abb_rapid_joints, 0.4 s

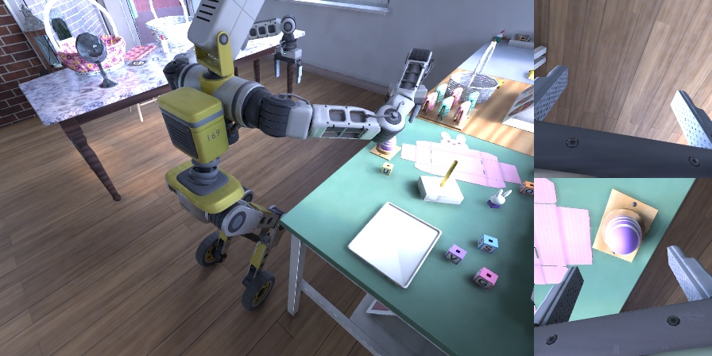R joints 74 48 -50 66 68 -110 -22, 528 -400 150, 0 0 -100, -53 85 1, 90. L joints 99 23 -87 78 97 -98 56, 505 99 194, 0 0 -100, 0 100 0, 110. Torso joints 298. Base. Camera -409 -605 652, 53 50 -69, 66 -75 -4
T_ROB_R: MoveAbsJ [74.2,47.7,-50.3,65.9,68.1,-110.3,-21.8], vmax, fine, tool0;
T_ROB_R: g_MoveTo 90.2;
T_ROB_L: MoveAbsJ [99.4,23.4,-87.1,78.1,97.2,-98.2,55.5], vmax, fine, tool0;
T_ROB_L: g_MoveTo 110.0;
Set_torso [298.1];
Set_base [0.0,0.0,0.0];

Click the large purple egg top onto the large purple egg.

Stop;
